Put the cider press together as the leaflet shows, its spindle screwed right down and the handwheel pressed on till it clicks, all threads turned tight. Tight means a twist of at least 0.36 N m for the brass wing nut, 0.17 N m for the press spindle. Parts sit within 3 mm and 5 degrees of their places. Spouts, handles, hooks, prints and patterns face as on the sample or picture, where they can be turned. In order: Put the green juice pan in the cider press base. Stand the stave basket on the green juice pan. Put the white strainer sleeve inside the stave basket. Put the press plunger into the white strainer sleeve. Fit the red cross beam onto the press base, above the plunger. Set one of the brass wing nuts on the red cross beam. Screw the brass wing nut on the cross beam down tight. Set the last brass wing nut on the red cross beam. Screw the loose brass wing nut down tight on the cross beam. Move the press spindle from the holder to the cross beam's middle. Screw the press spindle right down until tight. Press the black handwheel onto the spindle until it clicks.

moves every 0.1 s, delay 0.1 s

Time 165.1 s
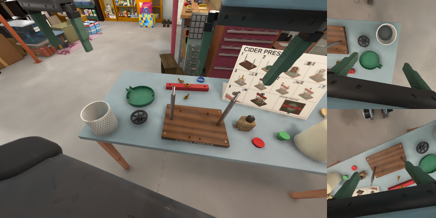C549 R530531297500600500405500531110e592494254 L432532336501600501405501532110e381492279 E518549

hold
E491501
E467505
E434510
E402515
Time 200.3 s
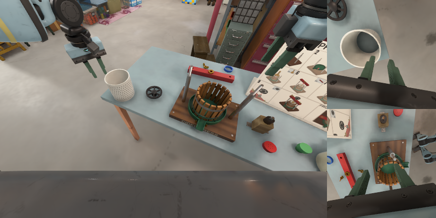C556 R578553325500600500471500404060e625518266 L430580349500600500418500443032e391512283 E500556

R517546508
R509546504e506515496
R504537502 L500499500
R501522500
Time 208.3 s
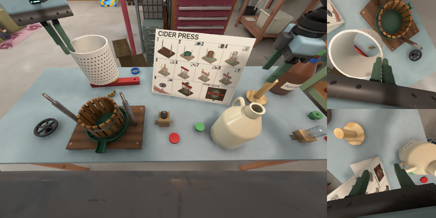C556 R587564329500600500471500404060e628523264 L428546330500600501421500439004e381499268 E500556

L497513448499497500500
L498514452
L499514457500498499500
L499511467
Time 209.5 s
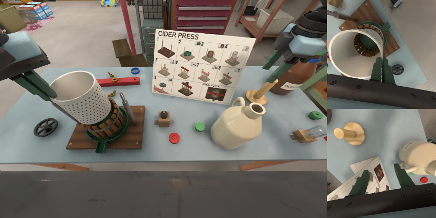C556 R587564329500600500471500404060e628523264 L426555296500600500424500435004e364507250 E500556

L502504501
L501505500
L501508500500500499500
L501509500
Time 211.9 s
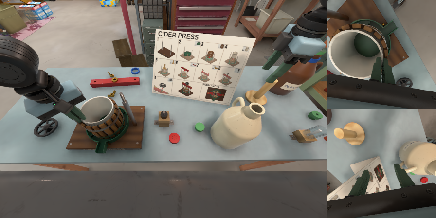C556 R587564329500600500471500404060e628523264 L427585297502600500424501435004e363516254 E500556

hold
L500500500500500500514
hold
hold
hold
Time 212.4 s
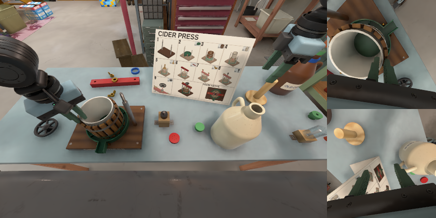C556 R587564329500600501471500404060e628523264 L427585297502600500424502435018e363517254 E500556

R505502502500502500500 L500493500
R515507507500505500500 L500481500
R526512512500509500500 L500468501500504500500e501492496
R536516517500515500500 L498456504500510501500e501489495
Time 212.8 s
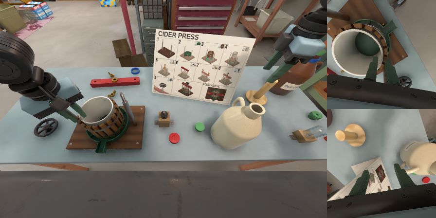C556 R590565330500600500468500405060e628524264 L427581297502600501424502435018e363515253 E500556

R543519521500520500500 L492451511499515501500e503487497
R545521522500522500500 L487452520499519500500
R543520521500520500500 L481462530499522500500
R538518518500516500500 L474475539500523501500
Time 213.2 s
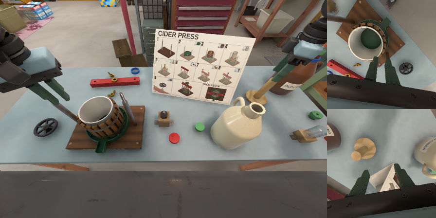C556 R607573339500600500444500417060e628527265 L424561302502600500412501452018e364510252 E500556

R531514515500511499500 L471492543500523501500
R524510512500505499500 L471507543500522501500
R515506508 L475522537500520501500e505511516
L482536527500518501500e501518513
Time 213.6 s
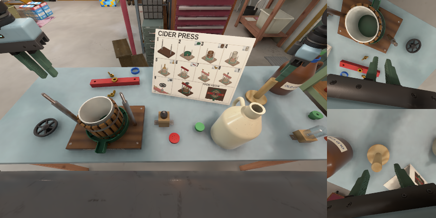C556 R621579345500600499430499428060e625530269 L412556319501600500401501484018e367508256 E500556

L490539516501514500500e499516508
R500500500 L495533507501510500500
L499521502
L500510500500502501500
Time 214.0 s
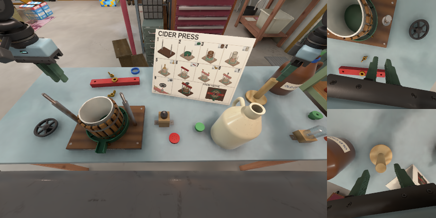C556 R623580346500600500430500428060e625530269 L407570327501600500400501506018e367515260 E500556

hold
hold
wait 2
R499500500
hold
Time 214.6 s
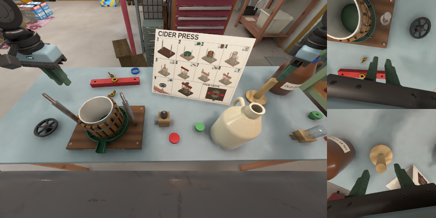C556 R623580346500600500430500428060e625530269 L407573327500600500400500508018e367515261 E500556

R499500500
hold
hold
hold
R499511504500501500500
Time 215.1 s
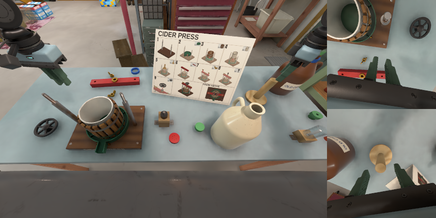C556 R622580346500600500430500428060e625530269 L407573327500600500400500508018e367515261 E500556

R498521507
R499524505e497506504
R500521502
R500517500
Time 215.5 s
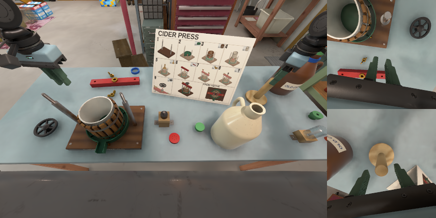C556 R622588348500600500430500429060e624532271 L407573327500600500400500508018e367515261 E500556

R500514500
R500508501
hold
hold
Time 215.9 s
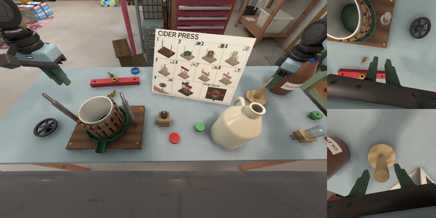C556 R622593349500600500430500429060e624534271 L407573327500600500400500508018e367515261 E500556

hold
R500500499500500500460
R500500499500500500460
R500500500500500500460
R500500500500500500460
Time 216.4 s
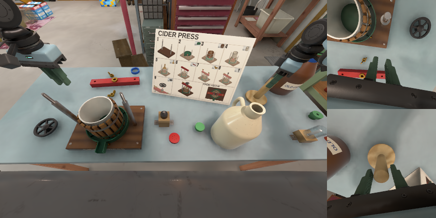C556 R622593348500600500430500429036e624534271 L407573327500600500400500508018e367515261 E500556

R500500500500500500468
hold
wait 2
R499489499
R496477496
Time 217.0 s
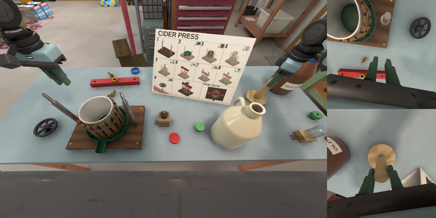C556 R622593348500600500430500429031e624534271 L407573327500600500400500508018e367515261 E500556

R490466491
R485461484501501500500 L500500500
R481459480500502500500e511483484 Le500500500
R479461477e509485484
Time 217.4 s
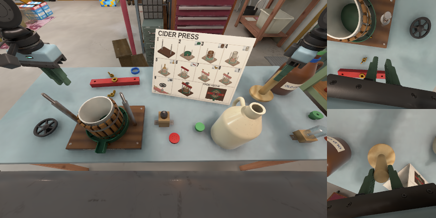C556 R617578343501600501429501429031e627530267 L407573327500600500400500508018e367515261 E500556

R478461477500502501500e508487485
R478462477e506488488
R477461476e504487490
R477461476500501500500
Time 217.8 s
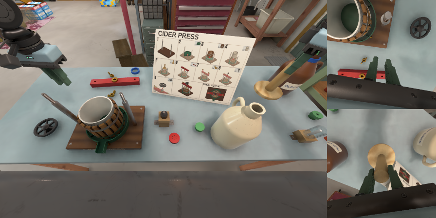C556 R607561333500600501428500431031e630524261 L407573327500600500400500508018e367516261 E500556

R478463477500502500500
R480466479
R484472484499501501500
R488479488
